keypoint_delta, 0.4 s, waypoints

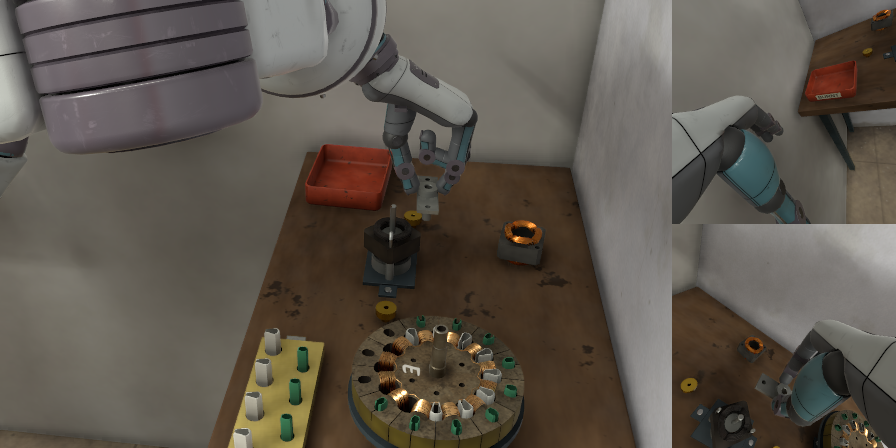R 111 491 818, 0 100 -1, 100 0 -7, 7, tips 22 40 153, 24 79 155, 9 56 80. L -273 514 1124, 0 100 0, -89 0 -45, 119, tips 21 14 152, 30 -130 154, 6 -130 154. Base. Camera 652, 0 56 83, 100 0 0

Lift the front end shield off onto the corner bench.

R547557455506500497492500503t501507498i501492498m500500501 L501500500499500499499500499 B500500500
